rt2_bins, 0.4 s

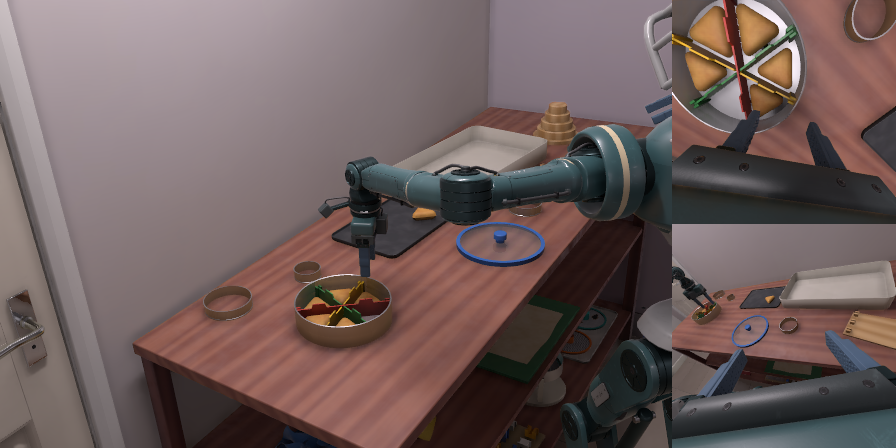R 445 -132 269, 32 83 -45, 91 -40 -9, 110. L 214 647 95, 0 1 -100, 94 -34 -1, 66. Base. Camera -1124 879 864, 89 -11 -44, -16 -98 -7

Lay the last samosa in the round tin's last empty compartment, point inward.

0 128 128 128 128 128 128 0 193 88 127 127 128 92 103 128 128 128
